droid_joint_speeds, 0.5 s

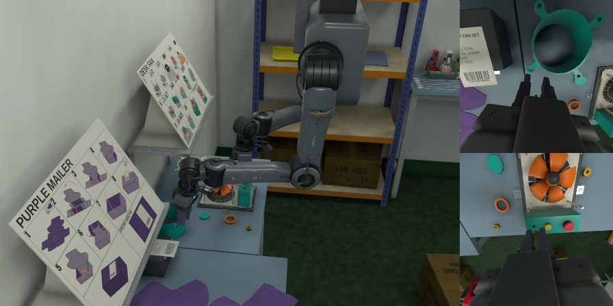R joints -3 4 -50 107 0 -102 42, 276 28 136, 0 0 -100, 14 -99 1, 15. L joints -2 -4 8 98 0 -86 -23, 456 268 101, 17 -5 -98, -25 -97 0, 25. Torso joints 601. Base. Camera 101 1527 1134, 13 -85 -51, -99 -15 0

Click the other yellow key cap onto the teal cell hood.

[0.01, -0.01, -0.03, -0.14, -0.01, 0.13, -0.01, 0.90, 0.41, 0.04, -0.01, -0.50, 0.02, 0.15, 0.04, 0.74, 0.000, 0.000, 0.000, 0.000]
